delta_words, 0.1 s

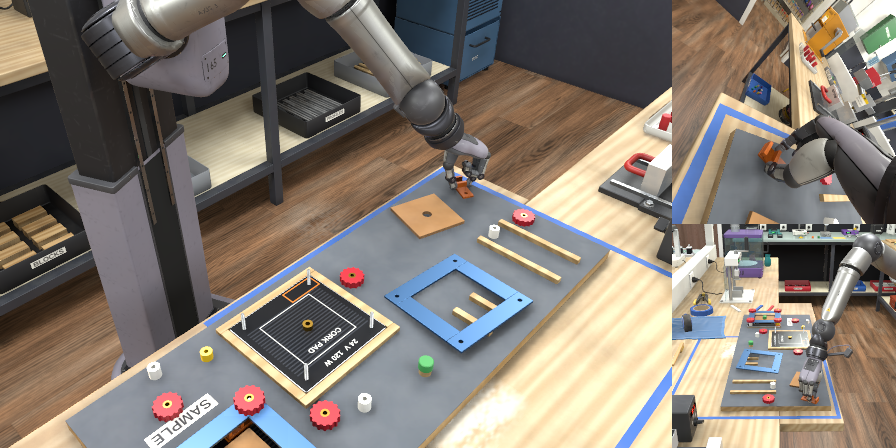R 220 629 926, 0 100 0, 96 0 28, 8, tips 13 23 104, 13 51 105, 5 37 57, -8 34 51. Camera 660, 0 61 79, 100 0 0

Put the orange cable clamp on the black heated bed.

R left 2 up 6 near 1 ccw 1 close 8t501514496i502486495m500500497r500500499
